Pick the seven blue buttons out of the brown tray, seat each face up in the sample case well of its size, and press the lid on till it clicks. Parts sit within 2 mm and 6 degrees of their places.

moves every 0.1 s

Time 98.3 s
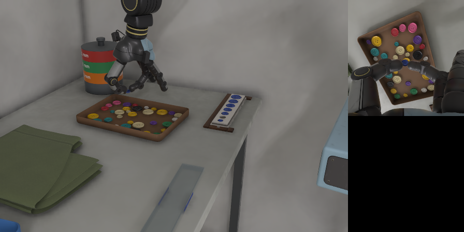C525 R467603514482598511575506566010t500481658i530617664m500514660r470616664e545453455

R540489486508507517500
R540491486507507516500
R539493486506507514500
R538495488505507512500
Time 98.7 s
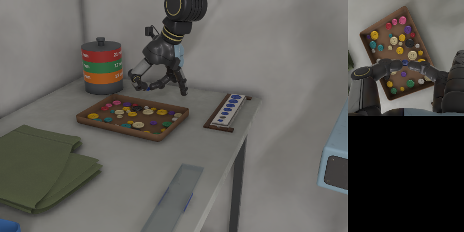C525 R482599509463590524579517559009t500481658i530617664m500514660r470616664e563441453

R540495487502508509500
R548494485498510505500e537485497
R551495484493511500500e531485485
R550497484490512494500
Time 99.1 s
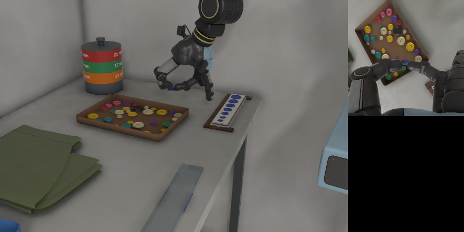C525 R500596503459587528584524548009t500481658i530617664m500514660r470616664e578435452

R547499488488512490500
R544501491487513489500
R541503494487513488500
R536505497487513487500
